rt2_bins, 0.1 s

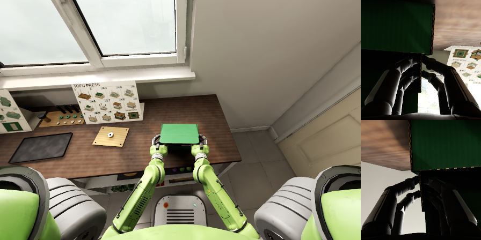R 464 -108 112, 92 -2 -39, 3 100 4, 0, tips 18 -7 146, 18 5 145, -18 8 146, -18 -5 146. L 463 115 109, 92 0 -39, -2 100 -4, 0, tips 19 6 147, 18 -6 146, -18 -6 146, -18 7 146. Base. Head 0 54. Camera 103 0 797, 59 0 -81, 0 -100 0

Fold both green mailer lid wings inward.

0 128 128 128 126 128 129 255 128 128 128 128 128 128 128 128 128 128 128 128 128 128 128 130 128 127 255 128 128 128 128 128 128 128 128 128 128 128 128 128 128 128 128 128
